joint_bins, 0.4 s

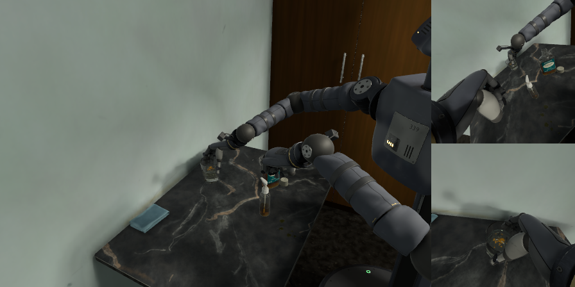R joints 44 63 -56 97 24 -72 112, 600 -448 843, 38 9 -92, 41 -91 8, 74, tips 15 0 126, 21 92 126, 4 86 126, -12 84 121, -27 85 109. L joints 76 28 -71 109 -105 55 -161, 476 -74 1008, -1 -26 -96, -45 86 -23, 0, tips 21 -44 80, 17 -48 124, 6 -44 75, -10 -40 66, -22 -38 60. Torso joints 657. Camera 819 651 1542, -19 -86 -47, -97 24 -5

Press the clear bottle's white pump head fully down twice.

121 125 129 109 123 136 137 157 128 128 128 128 128 128 128 128 128 128 128 128 128 128 128 128 128 128 128 128 128 128 0 128 128 128 128 128 128 128 128 128 128 128 128 128 128 128 128
